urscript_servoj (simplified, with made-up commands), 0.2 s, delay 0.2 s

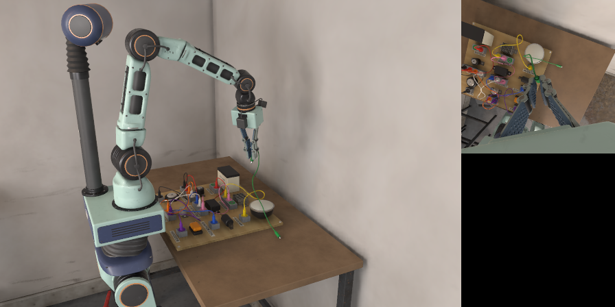R joints -5 5 -8 113 10 52 -43, 468 19 322, 17 12 -98, 57 -82 0, 10. Torso joints 452. Base. Camera -200 -1309 873, 38 86 -35, 91 -41 -1
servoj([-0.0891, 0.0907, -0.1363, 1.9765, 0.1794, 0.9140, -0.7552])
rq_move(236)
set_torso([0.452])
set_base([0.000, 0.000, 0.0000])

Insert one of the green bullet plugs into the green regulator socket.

servoj([-0.0829, 0.1643, -0.0336, 2.1578, 0.4470, 0.6131, -1.1090])
rq_move(255)
